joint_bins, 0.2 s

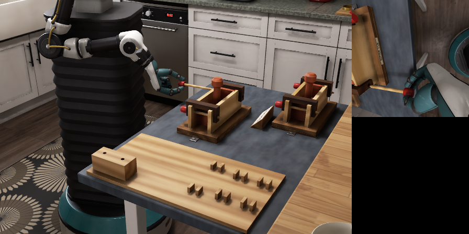R joints -25 11 126 10 -59 158, 396 -260 68, 91 34 -23, -12 -32 -94, 14, tips 14 31 124, 23 60 125, 6 60 125, -10 43 56, -22 42 51. Torso joints 457. Base. Camera 694 -1682 638, -20 88 -43, 98 21 -1

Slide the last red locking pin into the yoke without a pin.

131 129 126 129 127 129 0 128 128 128 128 128 128 128 128 128 128 128 128 128 128 128 128 128 128 128
